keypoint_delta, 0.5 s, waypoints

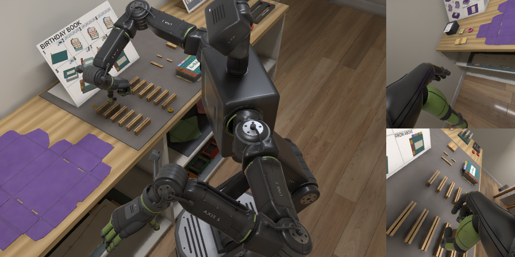R -316 1089 1200, 0 100 0, 57 0 82, 18, tips 17 24 106, 17 70 108, 6 43 74, -10 40 66, -21 39 60. L -165 892 492, 0 100 1, 97 0 23, 96, tips 15 12 123, 21 -106 124, 4 -106 125, -13 -107 122, -28 -104 102. Base. Camera 1990, -1 73 69, 100 2 0

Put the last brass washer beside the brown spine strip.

R376550550499501496498501507t500500501i500500500m500500500r500500500l500500500 L499500500501500501501500501 B500500500
